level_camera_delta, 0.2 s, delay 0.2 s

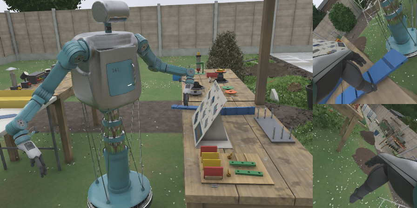R -578 648 1018, 0 100 0, 76 0 -65, 96, tips 15 -12 123, 21 106 124, 4 106 125. L 203 614 1800, 3 100 0, 29 -1 96, 72, tips 15 -3 124, 21 -90 125, 4 -91 125. Base. Camera 655, -1 32 95, 100 4 0

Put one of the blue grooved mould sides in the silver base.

R500500500 L432504522496501490499t500500500i500500500m500500500 B500500500
